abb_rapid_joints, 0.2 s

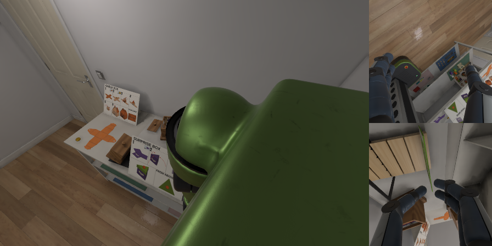R joints 72 -1 105 5 -67 -151, 277 -620 1007, 38 12 -92, 4 99 15, 13, tips 0 -16 145, 12 15 146, -12 15 147. L joints 72 20 72 70 -110 87, 370 592 1026, 38 -33 -86, 70 -51 50, 126, tips 0 75 145, 12 -74 147, -12 -74 147. Torso joints 808. Base. Head -67 46. Camera 63 -73 1816, 28 -64 -72, -92 -40 0
T_ROB_R: MoveAbsJ [72.1,-0.7,104.7,5.2,-67.3,-150.6], vmax, fine, tool0;
T_ROB_R: g_MoveTo 13.1;
T_ROB_R: Set_thumb [0.0,-15.6,145.1];
T_ROB_R: Set_index [11.5,14.5,146.4];
T_ROB_R: Set_middle [-11.5,14.7,146.8];
T_ROB_L: MoveAbsJ [72.2,19.7,72.1,69.7,-109.9,86.8], vmax, fine, tool0;
T_ROB_L: g_MoveTo 126.1;
T_ROB_L: Set_thumb [0.0,75.1,145.5];
T_ROB_L: Set_index [11.5,-74.1,146.5];
T_ROB_L: Set_middle [-11.5,-74.1,146.5];
Set_torso [808.3];
Set_base [0.0,0.0,0.0];
Set_head [-66.6,45.9];

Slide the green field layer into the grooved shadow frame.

T_ROB_R: MoveAbsJ [74.1,-1.4,103.5,9.5,-66.1,-158.3], vmax, fine, tool0;
T_ROB_R: g_MoveTo 13.0;
T_ROB_R: Set_thumb [0.0,-16.1,144.5];
T_ROB_R: Set_index [11.5,14.3,146.4];
T_ROB_R: Set_middle [-11.5,14.6,146.8];
T_ROB_L: Set_thumb [0.0,75.2,145.4];
